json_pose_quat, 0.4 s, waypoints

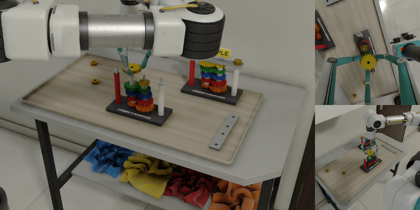R 495 -202 170, 0 0 -100, -72 70 0, 51, tips 0 -29 198, 29 17 199, -29 17 199. Base. Camera -379 -822 739, 71 43 -55, 52 -85 0
{"arm": {"position": [0.495, -0.202, 0.170], "rotation": [0.002, 0.388, -0.921, 0.000], "gripper": 0.051, "thumb": [0.000, -0.029, 0.198], "index": [0.029, 0.017, 0.199], "middle": [-0.029, 0.017, 0.199]}, "base": [0.000, 0.000, 0.000]}

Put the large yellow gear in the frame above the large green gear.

{"arm": {"position": [0.496, -0.202, 0.158], "gripper": 0.036, "thumb": [0.000, -0.024, 0.198], "index": [0.013, 0.013, 0.195], "middle": [-0.013, 0.013, 0.196]}}
